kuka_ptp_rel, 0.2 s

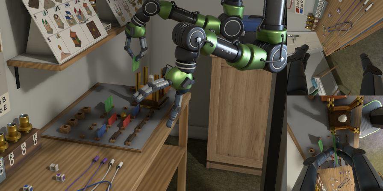R joints -3 -2 114 -13 -76 -155, 501 -219 245, -1 7 -100, -93 38 4, 0, tips 0 -9 145, 12 8 147, -12 8 147. L joints 29 -7 121 1 -109 -5, 459 416 274, 65 29 -71, -65 -29 -71, 126, tips 0 75 145, 12 -74 147, -12 -74 147. Torso joints 749. Base. Camera 530 1592 790, -3 -93 -37, -100 4 0

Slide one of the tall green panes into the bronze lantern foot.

R: PTP_REL {A1 -0.13, A2 -0.02, A3 0.07, A4 -0.11, A5 -0.06, A6 0.10}
R: SET_thumb({thumb_x 0.0, thumb_y -1.6, thumb_z 0.6})
R: SET_middle({middle_x 0.0, middle_y -0.9, middle_z -0.8})
L: PTP_REL {A1 0.15, A2 0.02, A3 -0.05, A4 0.06, A5 0.02, A6 -0.13}
SET_base({forward -12.8, left -35.3, turn_left -0.10})
